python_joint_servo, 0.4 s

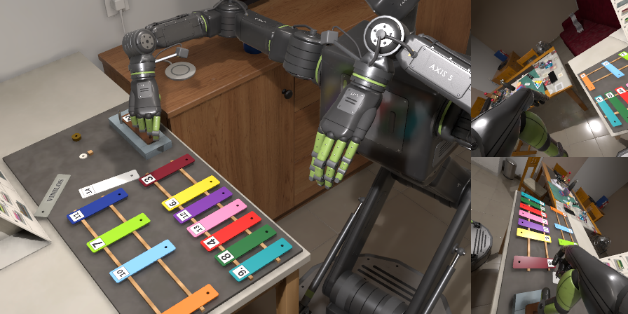R joints 114 107 -104 104 113 -77 -51, 317 -476 938, -1 -1 -100, 67 74 -1, 30, tips 16 16 107, 16 79 107, 6 44 74, -10 41 66, -21 39 59. L joints 131 36 -79 115 99 -101 80, 365 92 1191, 0 0 -100, -100 0 0, 96, tips 15 12 123, 21 -106 124, 4 -106 125, -13 -107 122, -28 -104 102. Torso joints 362. Base. Camera 1088 570 1945, -53 -54 -65, -67 74 -6
right.servo_j([1.987, 1.872, -1.815, 1.821, 1.976, -1.343, -0.895])
right.gripper.move(0.030)
right.move_thumb(0.016, 0.016, 0.107)
right.move_index(0.016, 0.079, 0.107)
right.move_middle(0.006, 0.044, 0.074)
right.move_ring(-0.010, 0.041, 0.066)
right.move_little(-0.021, 0.039, 0.059)
left.servo_j([2.283, 0.623, -1.373, 2.002, 1.722, -1.763, 1.401])
left.gripper.move(0.096)
left.move_thumb(0.015, 0.012, 0.123)
left.move_index(0.021, -0.106, 0.124)
left.move_middle(0.004, -0.106, 0.125)
left.move_ring(-0.013, -0.107, 0.122)
left.move_little(-0.028, -0.104, 0.102)
torso.move(0.362)
base.move(0.000, 0.000, 0.000)

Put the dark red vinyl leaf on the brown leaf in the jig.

right.servo_j([1.947, 1.763, -1.913, 1.782, 2.085, -1.341, -1.161])
right.move_middle(0.006, 0.043, 0.074)
right.move_ring(-0.010, 0.041, 0.065)
